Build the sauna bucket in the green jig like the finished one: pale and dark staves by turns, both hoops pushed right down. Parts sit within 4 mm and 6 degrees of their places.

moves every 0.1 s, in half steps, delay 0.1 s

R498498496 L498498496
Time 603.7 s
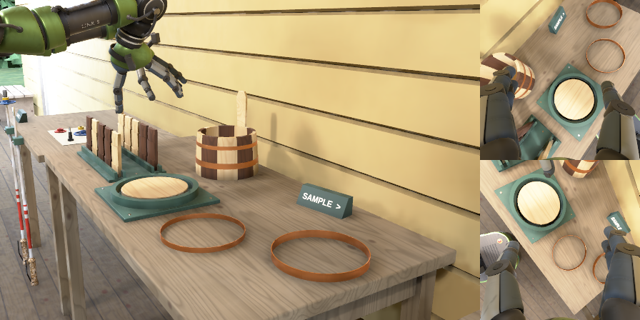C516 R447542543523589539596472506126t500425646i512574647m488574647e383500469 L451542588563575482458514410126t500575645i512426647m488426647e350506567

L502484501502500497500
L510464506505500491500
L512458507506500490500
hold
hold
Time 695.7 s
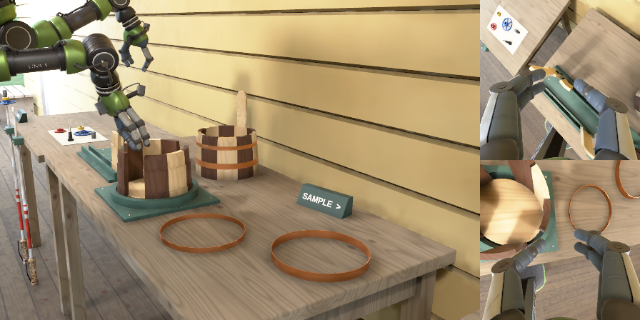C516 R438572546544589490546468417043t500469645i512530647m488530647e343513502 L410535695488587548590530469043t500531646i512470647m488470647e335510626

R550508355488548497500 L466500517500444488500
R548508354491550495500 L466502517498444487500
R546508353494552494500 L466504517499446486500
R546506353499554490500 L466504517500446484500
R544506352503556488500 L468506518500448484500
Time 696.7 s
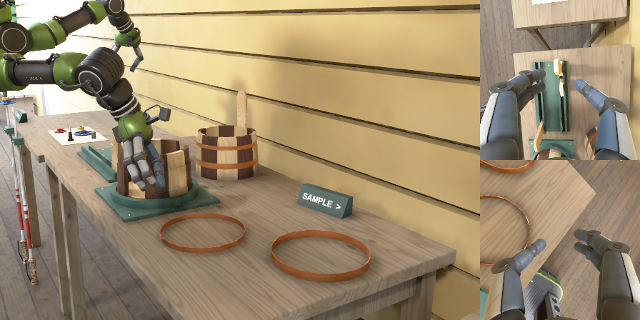C516 R458575482535585460469470410043t500469645i512530647m488530647e352515519 L397539703476592530591510541043t500531646i512470647m488470647e331511626

R528502368514548469500 L484526507500482493500
R523500388512540472500 L486528508499486495500
R516500414511532478500 L489528507500490496500
R509498450505518487500 L492518505500494496500
R504498477 L495510501
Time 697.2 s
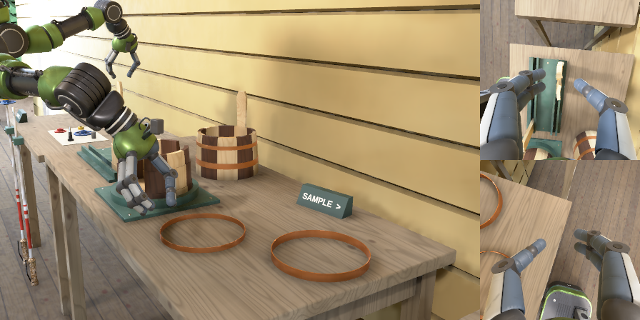C516 R464575457539582457438488422043t500469645i512530647m488530647e361516517 L394544705477594527585506552043t500531646i512470647m488470647e329512625

R499498495499502497500
L497500501500500500500
hold
L498498499
hold
L496514500t500495500i500505500m500505500
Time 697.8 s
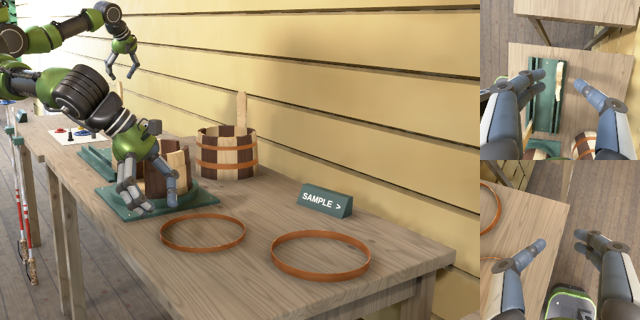C516 R464575455539581456436490423043t500469645i512530647m488530647e362516517 L394545705478594526585505553043t500531646i512470647m488470647e328512625

L491542507
L488568512500498500500t500495500i500505500m500505500
L487582513t500495500i500505500m500505500
L488572512t500495500i500505500m500505500
L490552508t500495500i500505500m500505500
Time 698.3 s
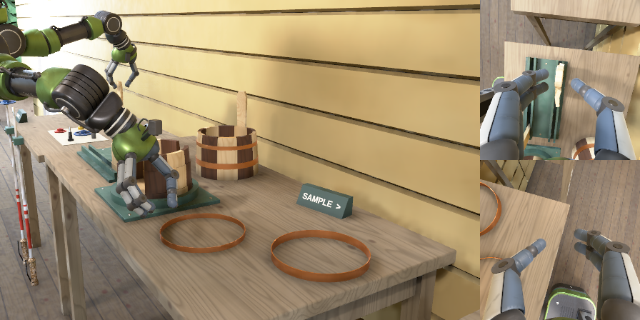C516 R464575455539581456436490423043t500469645i512530647m488530647e362516517 L392557707477594526584506553031t500524646i512476647m488476647e327513624

L495528504t500495500i500505500m500505500
L497512501t500495500i500505500m500505500
Lt500495500i500505500m500505500
Lt500495500i500505500m500505500
Lt500495500i500505500m500505500
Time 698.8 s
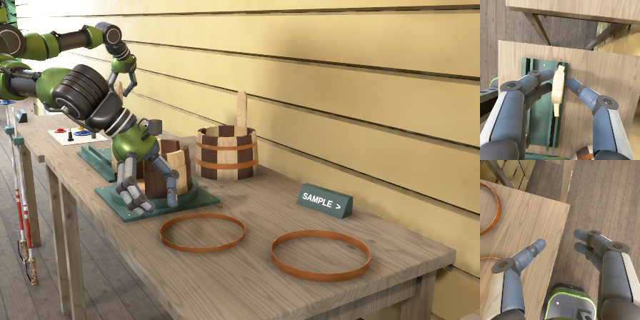C516 R464575455539581456436490423043t500469645i512530647m488530647e362516517 L392562708477594526584505553017t500517646i512483647m488483647e327513624

Lt500495500i500505500m500505500
Lt500495500i500505500m500505500
Lt500499500i500505500m500505500
Lt500493497i500505498m500505498
Lt500481490i500514493m500514493
Lt500470481i500522488m500522488
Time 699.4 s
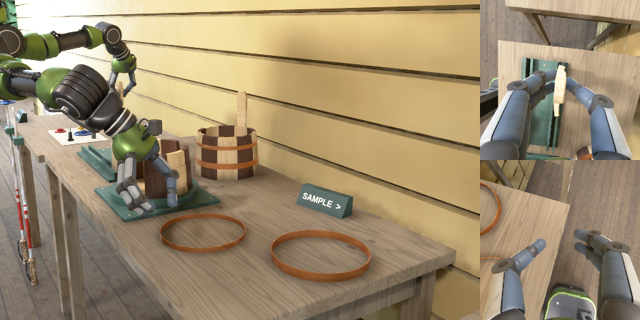C516 R464575455539581456436490423043t500469645i512530647m488530647e362516517 L392562708477594526584505553005t500511645i512489646m488489646e326513624

Lt500468479i500524486m500524486
L498488499i500524487m500525487
L497468498t500470481
L491452495
L480446490
L469452482500502500500
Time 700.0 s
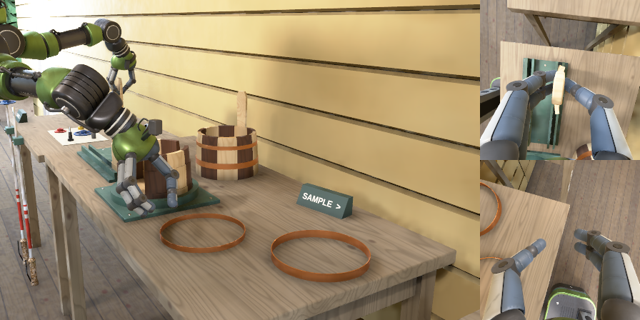C516 R464575455539581456436490423043t500469645i512530647m488530647e362516517 L392558707477594526584505553004t500510644i512489646m488489646e326513624

L461458472499504502500
L466466456497512505500
L479474441495524509500
L504480423491542511500
L530486404487562513500
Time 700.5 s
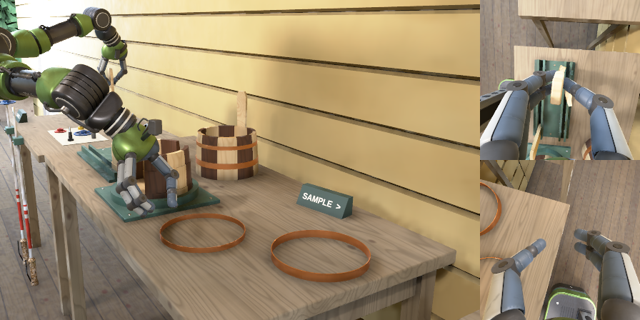C516 R464575455539581456436490423043t500469645i512530647m488530647e362516517 L385550700477594527588508547004t500510644i512489646m488489646e321515619

L553488392483578513500
L569492385482590510500
L579494387484596507500
L585496393489600503500
L591496398494600499500
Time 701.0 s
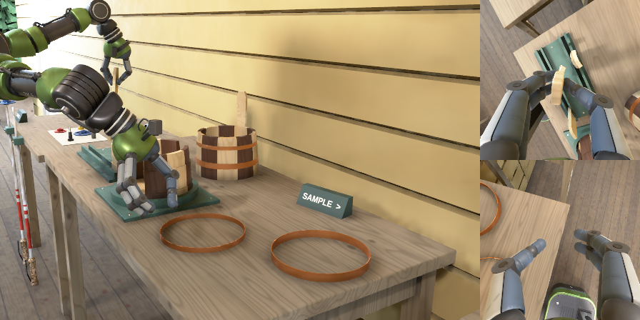C516 R464575455539581456436490423043t500469645i512530647m488530647e362516517 L397547678485595528598519491004t500510644i512489646m488489646e320515616

L595496403496600495500
L599498405498600492500
L602498407496602491500
L602498407496602491500
L605496407496602491500
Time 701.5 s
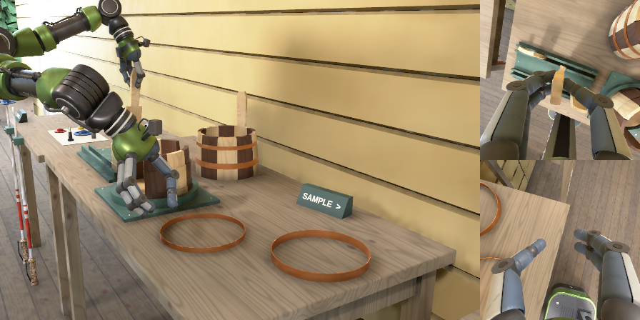C516 R464575455539581456436490423043t500469645i512530647m488530647e362516517 L418547656510595529565516425004t500510644i512489646m488489646e327514616

L606496405498600492500
L605494402497600493500t500471482i500525487m500525486
L604494399496600495500
L604492397493598496500
L603490394492596498500
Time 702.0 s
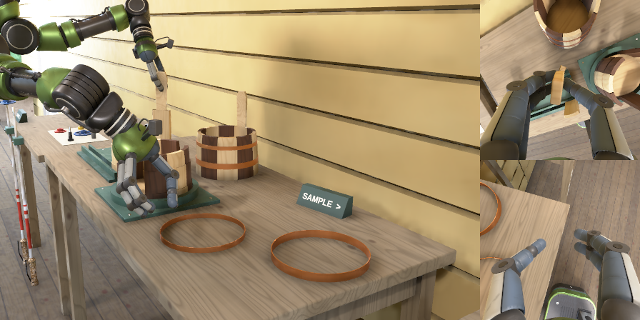C516 R464575455539581456436490423043t500469645i512530647m488530647e362516517 L442547635530595511495513401003t500510644i512489646m488489646e345508619

L601488390494592499500
L590486388495586497500
L576486389498578496500
L553488396499564495500
L528492410499550495500
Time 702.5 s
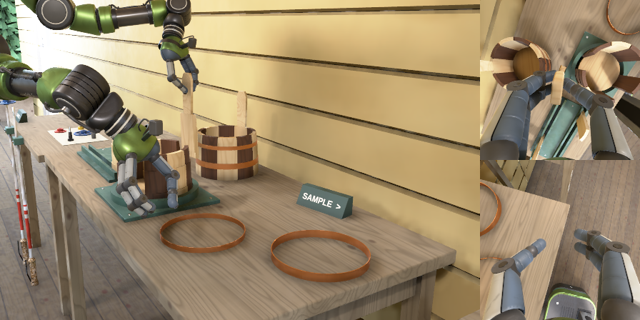C516 R464575455539581456436489423043t500469645i512530647m488530647e362516517 L464545610531594485434510426003t500510644i512489646m488489646e373490618

L501498428499534497500
L478504447499520497500
L469506465
L477504484498504499500
hold
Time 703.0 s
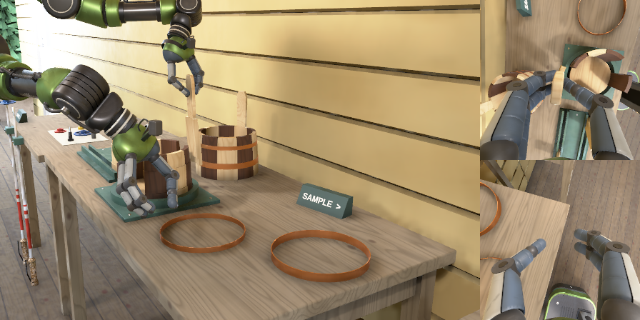C516 R464575455539581456436490423043t500469645i512530647m488530647e362516517 L465545594528593478417512445003t500510644i512489646m488489646e378485611

hold
hold
hold
hold
L495498501
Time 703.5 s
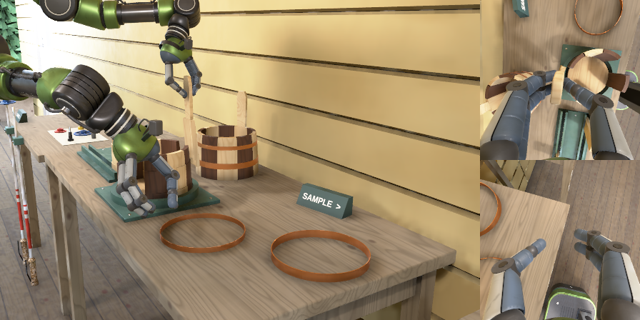C516 R464575455539581456437490423043t500469645i512530647m488530647e362516517 L465545594528593477417511446003t500510644i512489646m488489646e377486611

L493498503
R497498501
hold
hold
L490500497498500503500
L486502492499500506500
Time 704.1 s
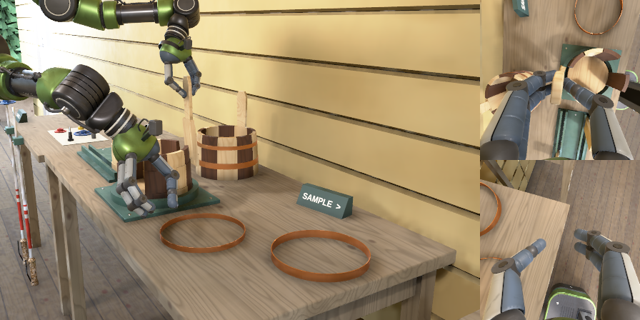C516 R464575455539581456437490423043t500469645i512530647m488530647e362516517 L464545594528593477417511446003t500510644i512489646m488489646e377486611

L485510491499500506500
L488518493
L490524497
L489526498
L489526498
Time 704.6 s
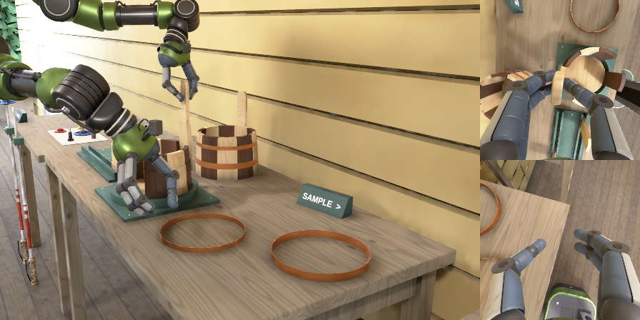C516 R464575455539581456436490423043t500469645i512530647m488530647e362516517 L462548592525594476416508446003t500510644i512489646m488489646e377486611

L489524498t500472483i500525486m500526486
L494516499
hold
hold
hold
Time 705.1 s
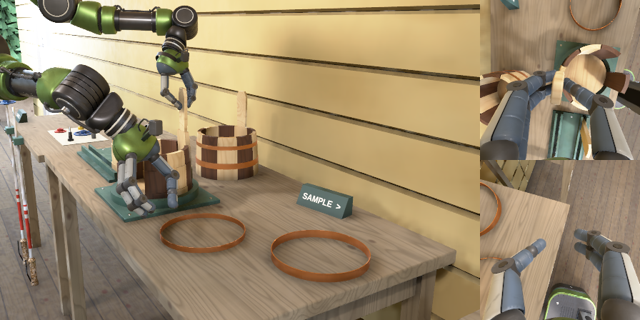C516 R464575455539581456437490423043t500469645i512530647m488530647e362516517 L461553592524594476416508446004t500510644i512489646m488489646e376487611

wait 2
L496502500
L496506500
L494512499
L494512499
L494512499497500501500
